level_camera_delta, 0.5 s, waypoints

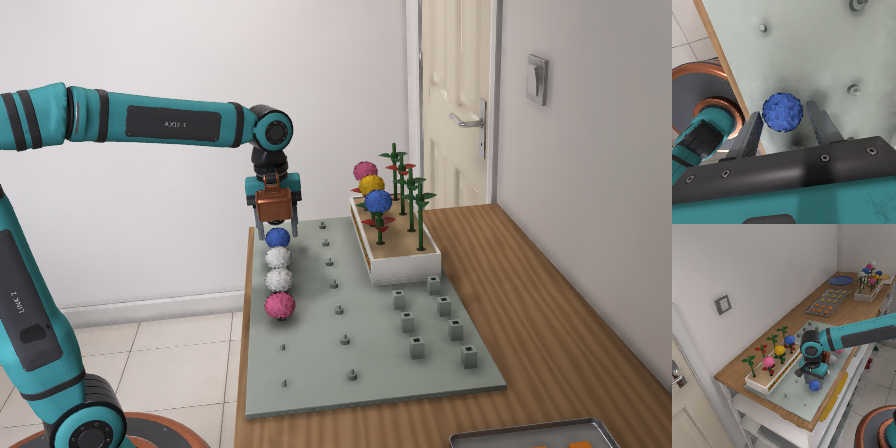R -158 544 1268, 0 100 0, 100 0 10, 58. Camera 595, -3 39 92, 100 7 0

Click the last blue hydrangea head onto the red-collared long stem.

R499518500500500500500
